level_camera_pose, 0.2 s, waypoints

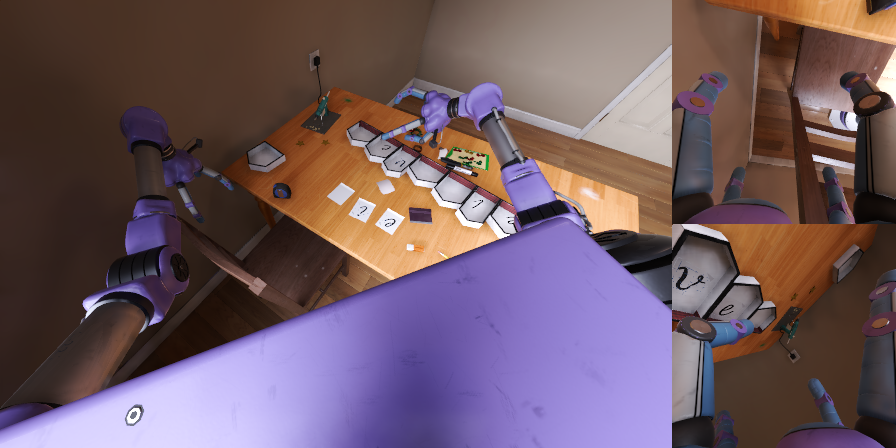R 259 514 792, -61 56 56, -41 -83 38, 119, tips 0 -69 178, 143 0 160, 0 70 179, -144 0 160. L -491 623 513, 0 100 0, 94 0 35, 195, tips 0 110 179, 110 0 179, 0 -110 179, -110 0 179. Camera 765, 0 85 53, 100 0 0
R565629448439556556459417538119t500500500i500500500m500500500r500500500 L377656378500600500594500535195t500500500i500500500m500500500r500500500

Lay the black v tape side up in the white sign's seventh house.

done
